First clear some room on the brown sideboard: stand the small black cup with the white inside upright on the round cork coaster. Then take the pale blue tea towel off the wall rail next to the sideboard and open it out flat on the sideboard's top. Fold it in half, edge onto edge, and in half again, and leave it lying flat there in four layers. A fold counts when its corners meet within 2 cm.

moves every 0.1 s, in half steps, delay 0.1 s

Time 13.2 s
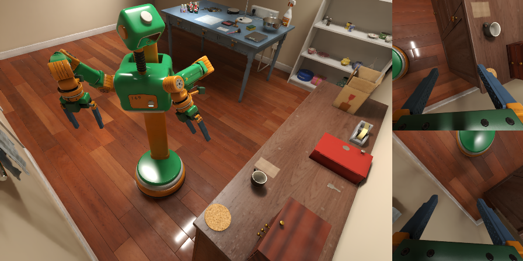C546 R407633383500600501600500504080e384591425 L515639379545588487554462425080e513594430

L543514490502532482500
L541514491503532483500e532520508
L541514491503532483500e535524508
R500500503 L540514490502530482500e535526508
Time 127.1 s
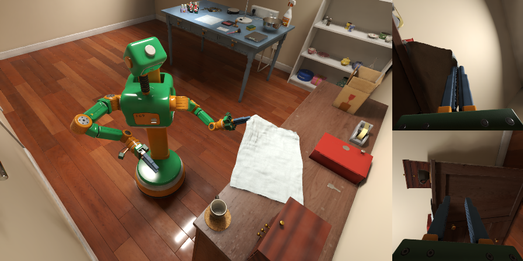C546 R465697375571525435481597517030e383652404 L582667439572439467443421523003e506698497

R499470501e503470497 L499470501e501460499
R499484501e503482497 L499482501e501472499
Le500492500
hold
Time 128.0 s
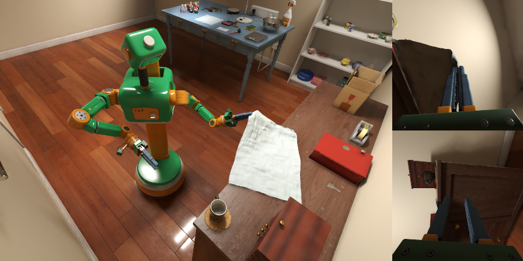C546 R465691375571525435481597517030e383646404 L582661439572439467443421523003e506691497

Le474530478
L496496502e464542466
Le464542460
L497498503500500497500e469534457
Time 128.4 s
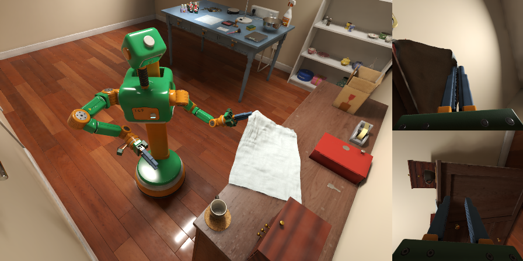C546 R465691375571525434481597517030e383646404 L582660439572439467443421523003e501696492

Le476528458
Le479524461
Le482520464
L501498501503498500500
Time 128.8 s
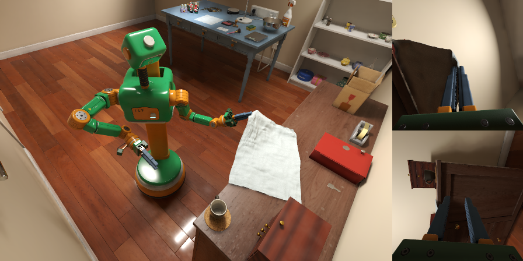C546 R465691375571525434481597517030e383646404 L582661439572438467443421523003e495703483

L504496501507496501500e497506489
L511492505511490503500
L517488508517484502500
L523486508523482502500
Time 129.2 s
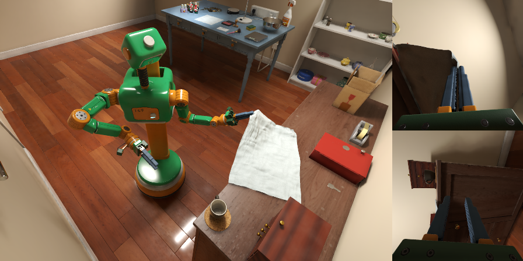C546 R465691375571525435481597517030e383646404 L584660439574442467443419514003e494705479

L527484509526480502500
L529484511526476502500
L527484512526476505500
L527486509526478505500
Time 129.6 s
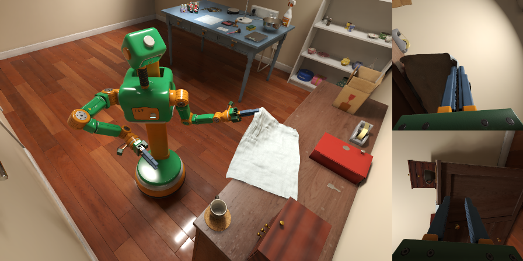C546 R465691375571525435481597517030e383646404 L591657441581450469444418488003e498706476

L528486508526480505500
L530490506528482508500
L533492503529484511500
L534492502529486511500
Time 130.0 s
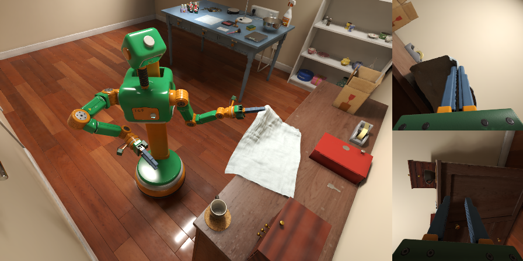C546 R465691375571525435481597517030e383646404 L598654442588461471452420463003e504705473

L534494502530488512500
L534496502529488513500
L533494501529488513500e545476499
L532496498530488512500
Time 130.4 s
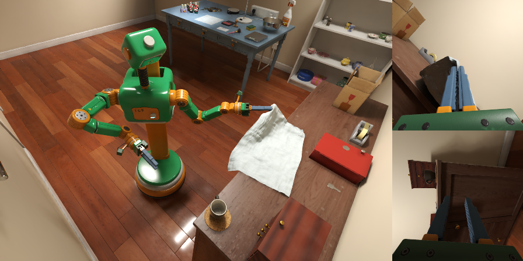C546 R465691375571525435481597517030e383646404 L606653443593476473464427442003e514701474

L534500499531490513500
L532504498530494515500
L532508495530496515500
L532514492530498515500
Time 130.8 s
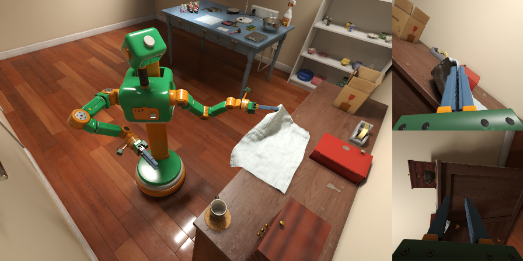C546 R465691375571525435481597517030e383646404 L614654442597492475476440424003e523694476

L532518492532500516500
L532518492532500516500
L532518492530500515500
L532518492530502515500
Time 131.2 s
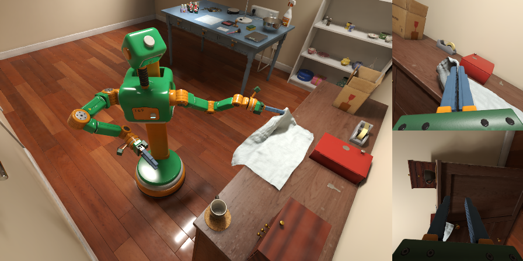C546 R465691375571525435481597517030e383646404 L622657440597510476483457411003e531684478

L531520494530502518500
L528522494530504518500
L527526492529506516500
L524530492527508518500
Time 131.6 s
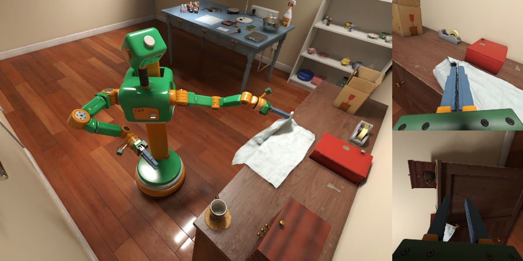C546 R465691375571525435481597517030e383646404 L629662438593528478484477404003e538674476

L521532492526508519500
L521530492525508518500
L520528494523508516500
L513520495519506512500
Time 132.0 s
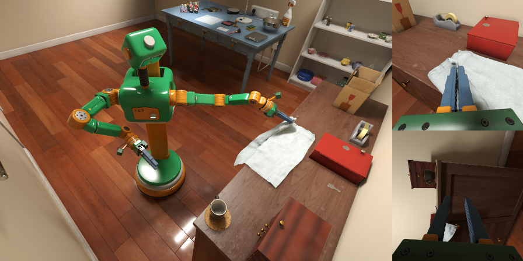C546 R465691375571525435481597517030e383646404 L635669436587545480481493402003e542665471

L507512498512504508500
L501506501
L499500501501500501500
hold
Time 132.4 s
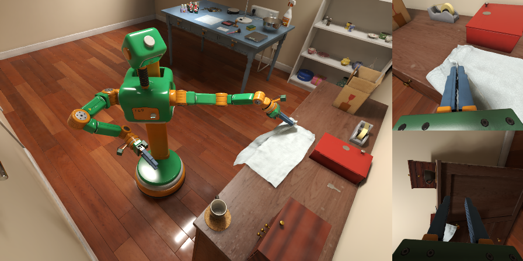C546 R465691375571525435481597517030e383646404 L636672435584552481478500402003e543660467

hold
hold
hold
L497500503
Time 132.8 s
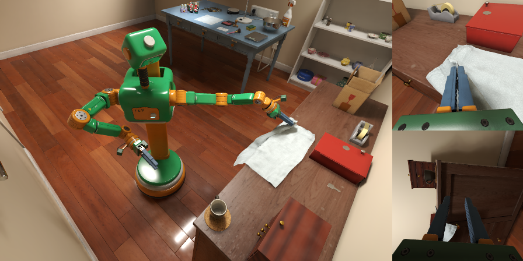C546 R465691375571525435481597517030e383646404 L636672435583552481478500402003e543660466

hold
L499498501
R499494501 L499492501
R497486500e500486500 L497486503e500488500
R496478502e501478499 L497478503e499480501
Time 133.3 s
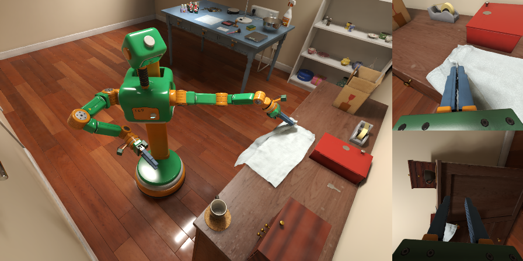C546 R465691375571525435481597517030e383645404 L637671435583552481478500402003e544659466

R497474503e503474497 L497472503e500472500
R499468501e504468498 L496466502e500466500
R499460501e503460500 L497460500e500460500
R499452501e501454501 L499452501e501458496
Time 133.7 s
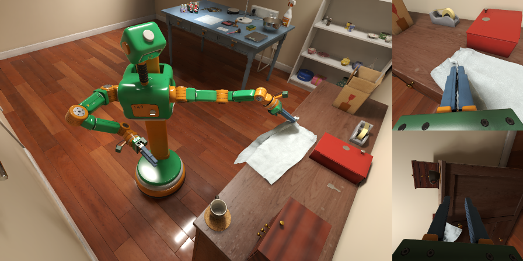C546 R465684375571525434481597517030e383639404 L636665436583552481478500402003e543654466

R499454501e501458501 L497454503e501460496
R499462501e501464499 L497460503e501464499
R499464501e501466499 L499462501e500464500
R499466501e503466500 L497464500e499464499
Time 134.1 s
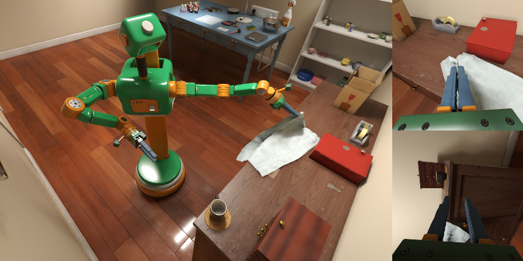C546 R465675375571526435481597517030e383630404 L636656436583552481478500402003e544645466

R496468502e503466500 L496466502e500468500
R497470500e501470499 L497470503e500470500
R499464501e501466499 L499464501e500466497
R499462501e503464500 L499462501e500464497
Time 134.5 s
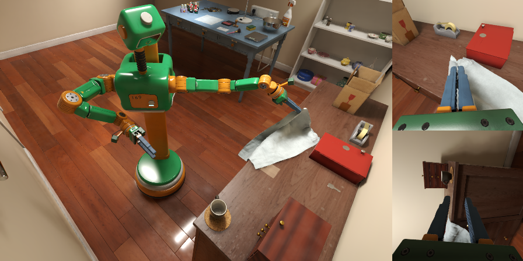C546 R465667375571525435481597517030e383622404 L636648436583552481478500402003e544637466

R497468503e503468500 L497466503e499466499
R497472503e503470497 L497470503e499470501
R499468501e503468497 L496466502e499466501
R499460501e503460500 L496458502e499460499
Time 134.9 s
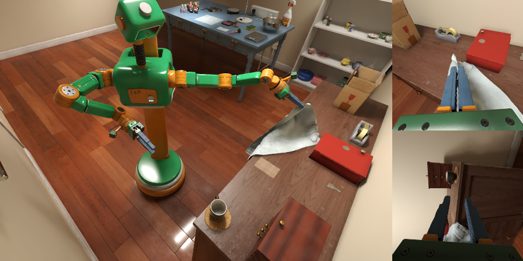C546 R465660375571525435481597517030e383615404 L637641436583552481478500402003e544630466

R499462501e503462500 L497462503e501462499
R497468503e501468499 L497466503e501468499
R499470501e501470499 L499468501e499468499
R497470500e503470497 L497468500e500468500
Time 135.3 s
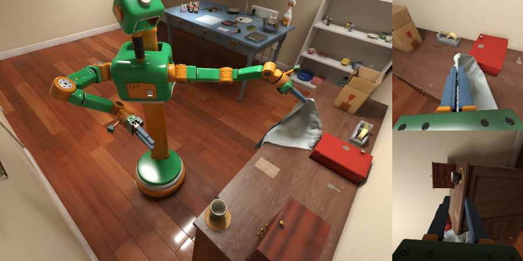C546 R465652376571525435481597517030e383607404 L637633436583552481478500402003e544622466

R497462503e501464499 L496462502e500464500
R497458503e503460500 L497458503e500462500
R499468501e504468498 L497466503e500468500
R499474501e504472498 L497472503e499472499
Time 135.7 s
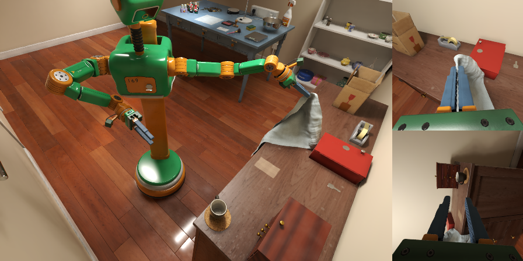C546 R465644375571525434481597517030e383599404 L637625436583552481478500402003e544614466

R499468501e501468499 L497468503e499470499
R496464502e501464499 L496462502e500464500
R496464502e501464499 L496462502e500462500
R497464503e504466498 L497464503e500462500
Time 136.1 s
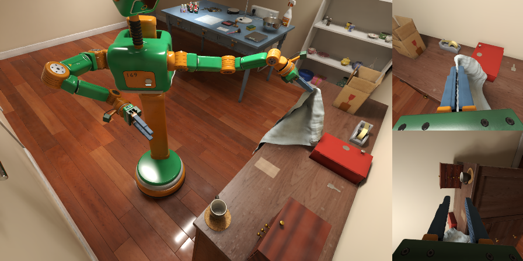C546 R465637375571525435481597517030e383592404 L637618436583552481478500402003e544607466

R499462501e504462498 L497462503e500462497
R499460501e504460498 L496458502e500460497
R497458503e503458500 L496456502e500458500
R497462503e503464500 L497462503e500462500
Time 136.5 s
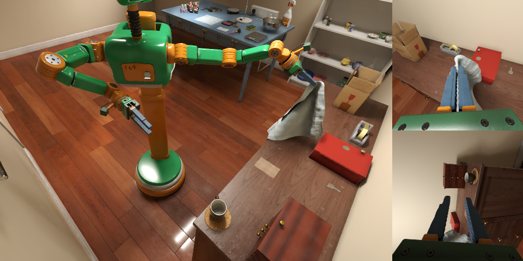C546 R465629375571525435481597517030e383583404 L637609435583552481478500402003e544599466

R499468501e501470499 L497466503e500466497
R499466501e503468497 L496464502e500466497
R496460502e503460500 L496458502e500460500
R496464502e503464500 L497462503e500462500
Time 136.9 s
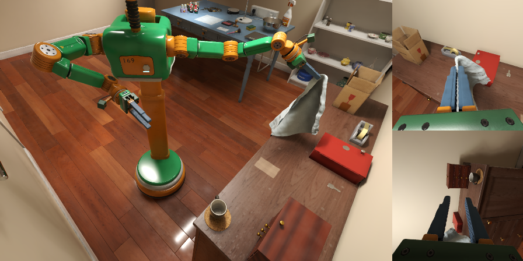C546 R465620375571525435481597517030e383575404 L637601435583552481478500402003e544591466

R497468503e504468498 L497466503e500466497
R499466501e504466498 L497466503e500466500
R499468501e504468498 L496468502e500468500
R497474503e503474497 L496472502e500470500
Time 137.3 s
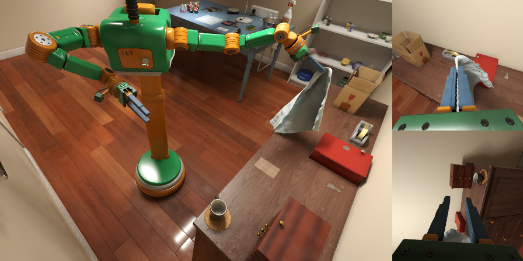C546 R465613375571525435481597517030e383567404 L637594436583552481478500402003e544583466

R497482503e504480496 L497480503e499474501
R496488502 L497488503e497482503
Le500494497
hold
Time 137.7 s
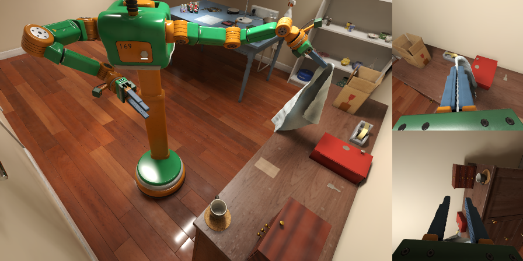C546 R465608375571525435481597517030e383563404 L637589436583552481478500402003e543577467

L496498502
hold
hold
hold
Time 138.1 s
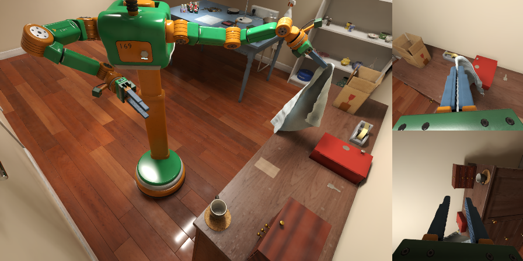C546 R465608375571525435481597517030e383563404 L637590435583552481478500402003e543578466

hold
hold
R499500501
hold
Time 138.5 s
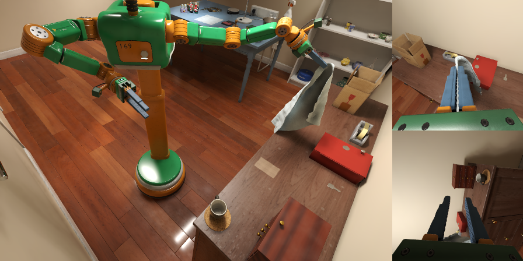C546 R465608375571525435481597517030e383563404 L637590435583552481478500402003e543578466

hold
hold
hold
hold
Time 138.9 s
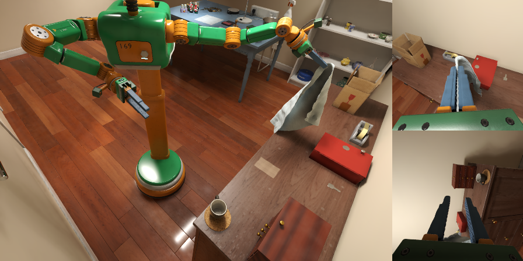C546 R465609375571525435481597517030e383563404 L637590435583552481478500402003e543578466

hold
hold
hold
hold
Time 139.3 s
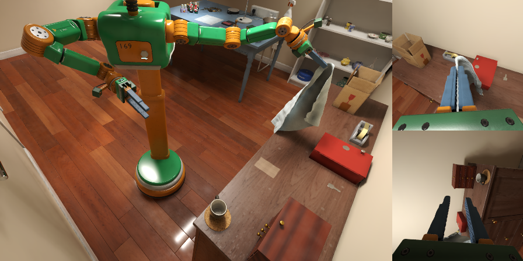C546 R465609375571525435481597517030e383563404 L637589435583552481478500402003e543578466

hold
hold
hold
hold
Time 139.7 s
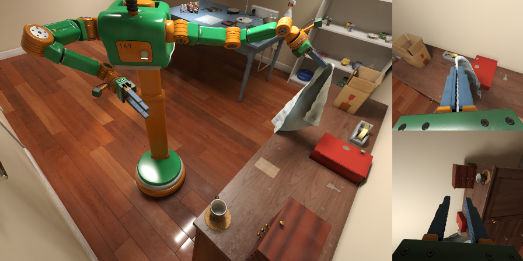C546 R465608375571525435481597517030e383563404 L637589435583552481478500402003e543578466

hold
hold
hold
hold
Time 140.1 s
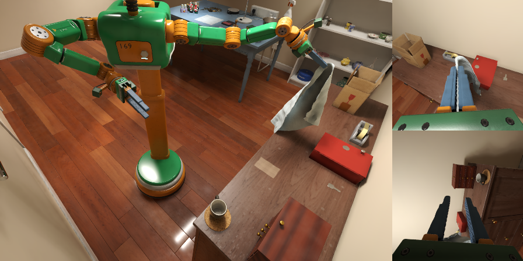C546 R465608375571525435481597517030e383563404 L637589435583552481478500402003e543578466

hold
hold
hold
hold
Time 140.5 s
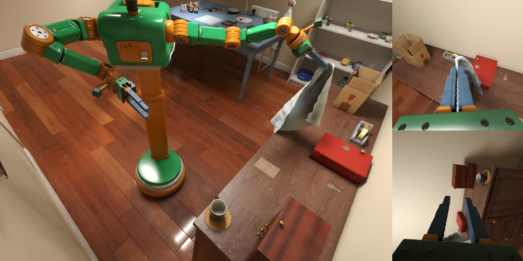C546 R465608375571525435481597517030e383563404 L637589435583552481478500402003e543578466

hold
R490500499496502499500 L489492495500502497500
R482504496490504499500 L477482486498506496500
R467508491482508499500 L463472476497510494500
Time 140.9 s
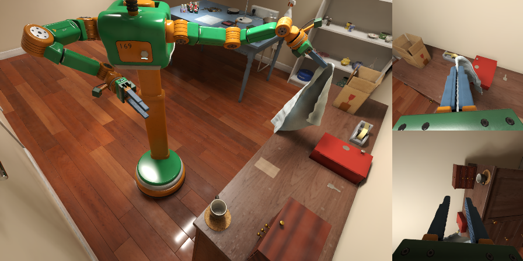C546 R465608375571524434482597516030e383563404 L636589435584551481478500402003e543578467

R453510486474512498503 L450462463497514492500
R444510483470514497500e476558508 L441454452496518490500e499508507
R443512482466516498504e466570515 L435450446494520489500e496510510
R442514483467516499500e467572523 L435450446494520489500e497504509
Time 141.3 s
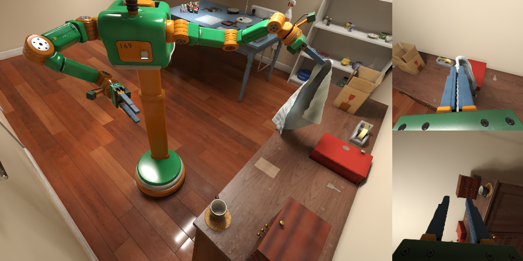C546 R456610372566511425484599500033e378572405 L627581427584546472469499405003e542582470

R442512483467516499500e468564528 L435448446494520489500
R442512483466516498500e474560530 L435448446494520489500
R440512485466516498500e480558533 L435450447494520489500
R442512486467516497500e485554533 L434452445496522490500
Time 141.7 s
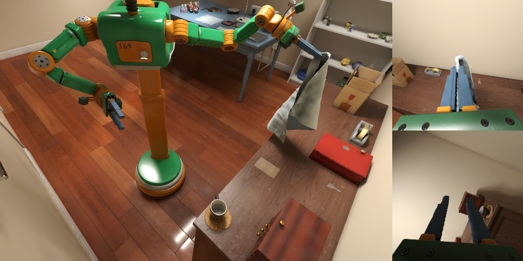C546 R443613368556490418483596476035e371587411 L613570415583537458456499410003e542582471

R442512486467516497504e494552533 L431452445496524490500
R442512486467516499500e501548531 L428458442494526492500
R440514487467516499504e509542522 L426462441494526492500
R443512490469516501500 L425466440493528493500
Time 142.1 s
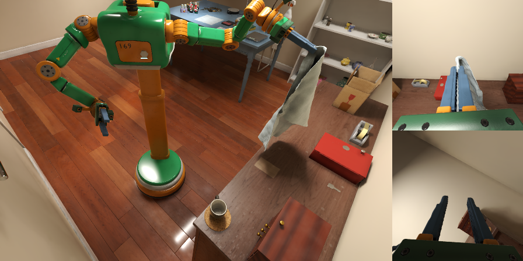C546 R430616364546467417481587455039e369598418 L598560402577529444441500419003e543580469

R450508491472514504500 L425468440494530494500
R465500499476510511500 L425468440494530494500
R478494509482506519500e488500513 L422470440494530494500
R488488516488502527500 L418474441496530496500
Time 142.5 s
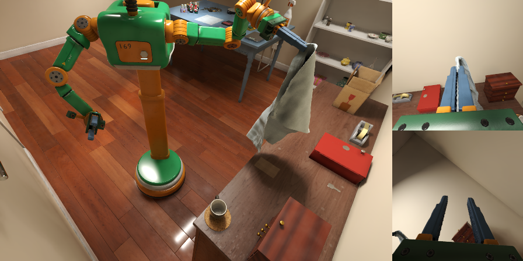C546 R420618363540451423473574438039e371604421 L582553388566523428426500433003e544577465

R495484523491500533500 L414478443496532499500
R499482524492500534500 L412484441496534499500
R502484524491498536500e457466520 L412488441496534499500
R502484524491496536500e457468525 L412490444497534500500
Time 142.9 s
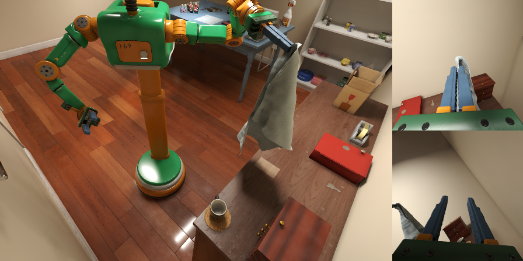C546 R419615367550456426456561434039e363598423 L565548375548519415413500451003e544572461

R499484524492498534500e458466529 L414492448499534499500
R499486521492498528500e467474532 L424496458499530499500
R500488517494498524500e470494549 L433498469500524500500
R499490516495498523500e473506563 L438500472500522500500
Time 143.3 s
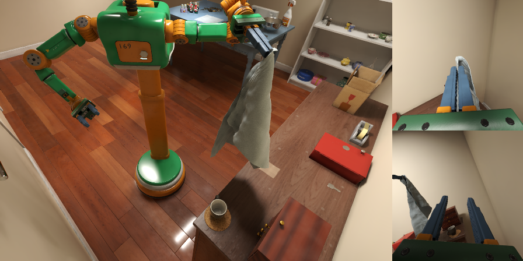C546 R419611371561467428443544431039e354592430 L547547363528518406404500472003e544568457

R498490517494498524500e478508567 L434504471500524500500
R496488518494498527500e482502563 L427506469501526501500
R496486518494498530500e484494557 L419506467501528501500
R495486520491498533500e487488554 L410510467501532501500
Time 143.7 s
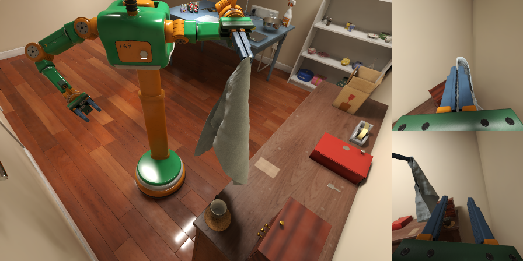C546 R420609375568477430436529429039e349592445 L533548356511519402401500489003e543564453

R495486520491498533500e488484547 L404514470503532500500
R498486520492498531500e491482538 L405516476503532500500
R498486517492500526500e494484530 L403518480506532500500
R496490513495500517500e496488518 L403522486506532500500
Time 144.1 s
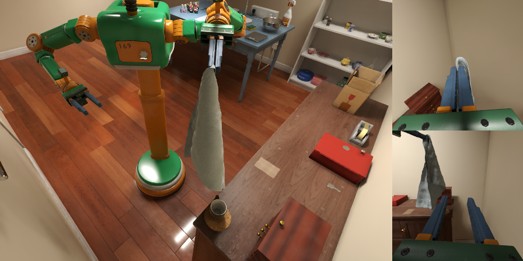C546 R419606379573492432433508427039e346588455 L513551349489521403401501511003e542560447

R497494509496500510500e499494510 L402524490506532500500e484474474
Re499498504 L404524494504532498500
L405528501506530497500
L404534508508530497500
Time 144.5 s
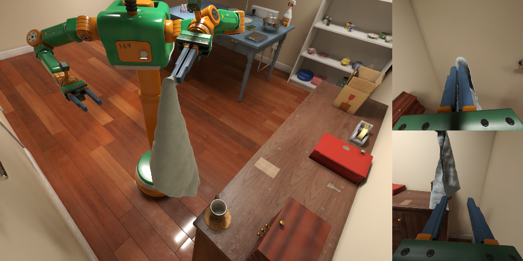C546 R419605380573497432432500427039e346587458 L492556345467525409406501534003e538555441

L406536515508530497500
L407538519507530496500e477478472
L411538521507530496500e472474474
L419534522507528496500
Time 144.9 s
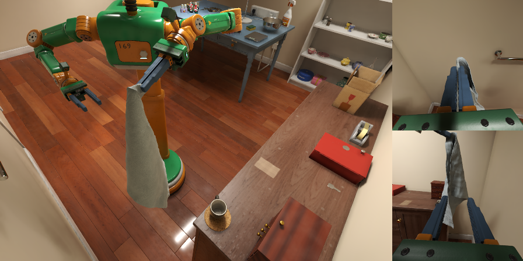C546 R419605380573497432432500427039e346587458 L471564347449532420416501554003e534551434

L433528519506522497500
L454520514504516498500
L473512511503510500500
L489504506
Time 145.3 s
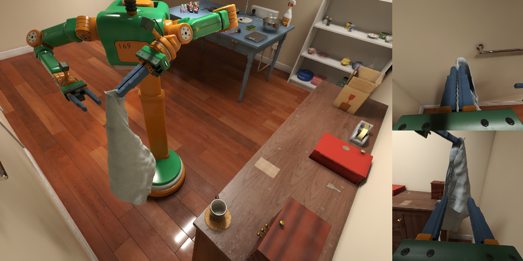C546 R419605380573497432432500427039e346587458 L456570350438537431426500567003e529548429

hold
hold
hold
hold
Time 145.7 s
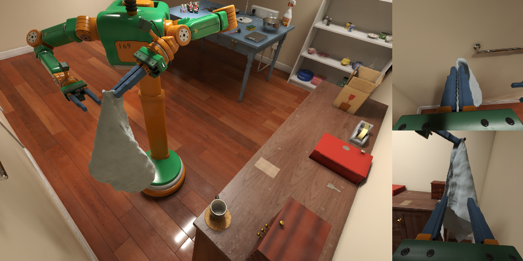C546 R419605380573497432432500427039e346587458 L455571350437537432427500568003e528548428

hold
R502498504 L502500504
L503500506
hold
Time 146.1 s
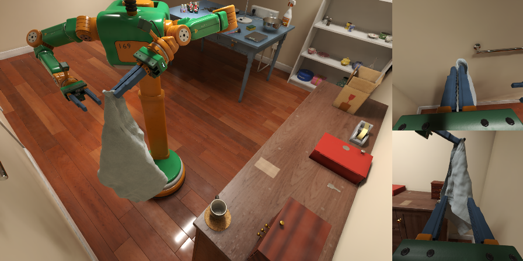C546 R419605380573497432432500427039e346587458 L455571350437537432427500568003e528548428

hold
hold
hold
E499500
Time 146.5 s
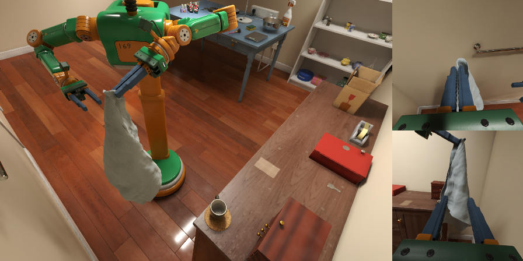C546 R419605380573497432432500427039e346587458 L455571351437537432427500568003e528549428

L500500503 E486501
E459504
E425507
E396510
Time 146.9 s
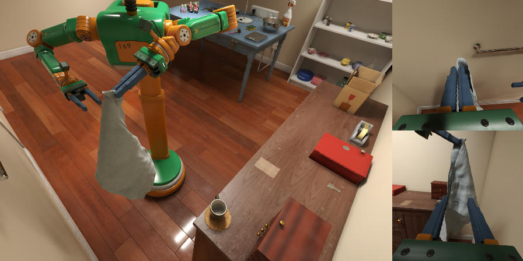C546 R419605380573497432432500427039e346587458 L455571351437537432427500568003e528549428

L500500503 E380512
E381512
E400510
E434507
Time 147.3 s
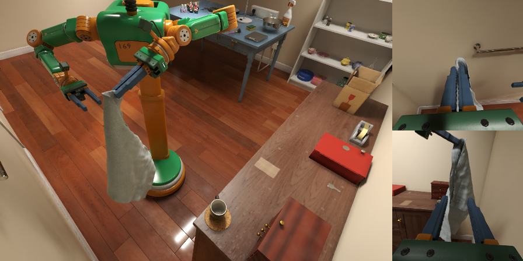C546 R419605380573497432432500427039e346587458 L455571351437537432427500568003e528549428

hold
hold
hold
hold
